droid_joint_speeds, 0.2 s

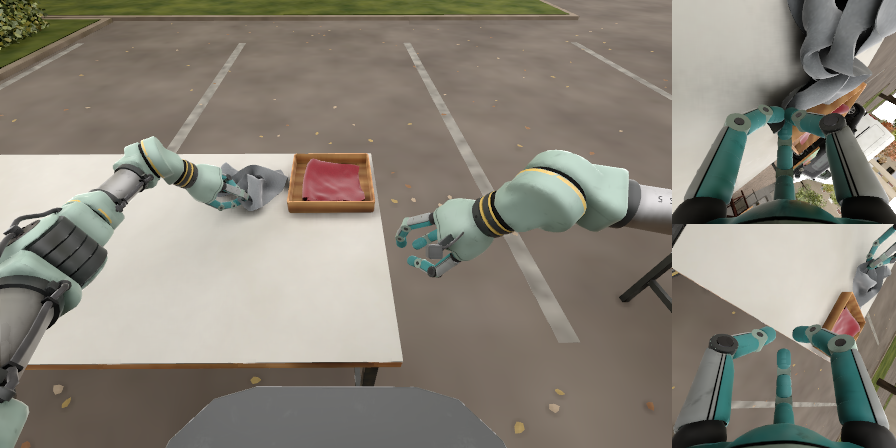R joints 87 56 -91 127 -120 63 -134, 471 -135 971, 32 49 -81, 91 7 40, 24, tips 0 -20 146, 17 10 146, -18 10 147. L joints 69 28 -62 37 -101 70 -16, 736 249 862, 41 -51 -76, 91 25 32, 0, tips 0 8 145, 8 -3 145, -8 -3 145. Torso joints 360. Base. Head 0 45. Camera 108 0 1397, 70 0 -71, 0 -100 0

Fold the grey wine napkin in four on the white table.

[0.00, 0.00, 0.00, 0.00, 0.00, 0.00, 0.00, 0.83, 0.000, 0.000, 0.000, 0.000, 0.000, 0.000, 0.000, 0.000, 0.000, 0.11, 0.14, -0.12, 0.34, -0.14, 0.10, 0.36, 1.00, 0.000, 0.000, 0.000, 0.000, 0.000, 0.000, 0.000, 0.000, 0.000, 0.000, 0.000, 0.000, 0.00, 0.00, 0.00]
